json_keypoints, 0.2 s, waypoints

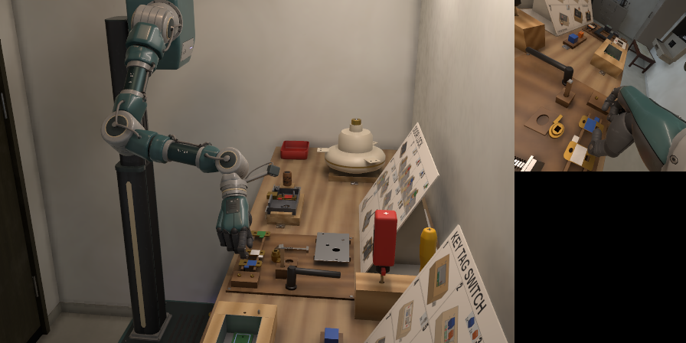R 395 -592 38, 19 -3 -98, 1 -100 3, 23, tips 17 20 106, 16 73 108, 6 44 74, -10 41 66, -21 39 59. Base. Camera 611 -1783 693, -15 93 -35, 99 15 -2
{"arm": {"points": [371.8, -588.1, 155.7, 394.6, -569.9, 37.3, 395.1, -613.2, 38.6], "thumb": [16.8, 20.0, 106.1], "index": [16.5, 73.1, 108.0], "middle": [6.2, 43.7, 74.1], "ring": [-9.9, 40.7, 66.0], "little": [-21.0, 39.5, 59.5]}, "base": [0.0, 0.0, 0.000]}

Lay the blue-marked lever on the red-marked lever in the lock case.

{"arm": {"points": [370.3, -591.9, 135.8, 393.8, -569.5, 18.2, 393.9, -613.0, 18.0], "thumb": [16.1, 20.2, 107.0], "middle": [6.2, 43.7, 74.2], "ring": [-9.9, 40.7, 66.1], "little": [-21.6, 39.5, 59.4]}, "base": [-0.1, -0.1, 0.000]}
